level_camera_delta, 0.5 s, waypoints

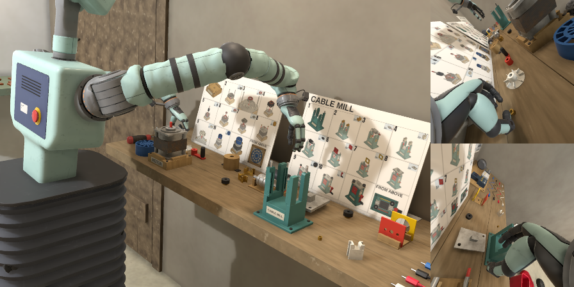R 259 436 1340, 0 100 0, 24 0 -97, 42, tips 13 12 104, 17 66 105, 3 66 105. L -113 584 1843, -2 100 -1, -83 -1 56, 11, tips 14 -23 91, 14 -56 91, 5 -37 63. Base. Camera 612, 2 32 95, 100 -6 0

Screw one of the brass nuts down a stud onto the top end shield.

R499500502500500500499t500500500i500500500m500501500 L502529503501495498500t500500500i500500500m499500500 B500500500
